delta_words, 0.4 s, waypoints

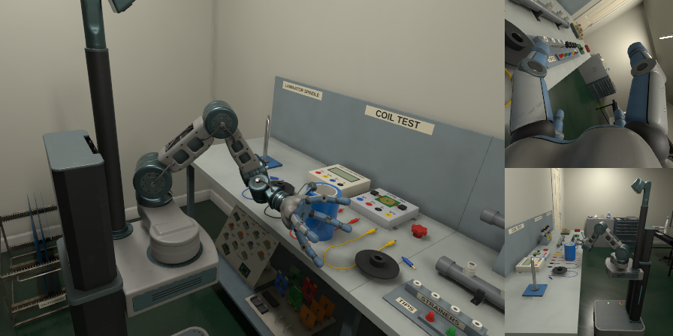R 242 500 729, 70 7 -71, -67 -28 -69, 160, tips 0 -93 158, 93 0 158, 0 93 158, -93 0 158. Base. Camera 649, 3 41 91, 100 -7 0

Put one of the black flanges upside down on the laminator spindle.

R right 15 up 5 away 5 tipaway 7 ccw 3 tipright 3 close 17t500512500i488500500m500488500r512500500
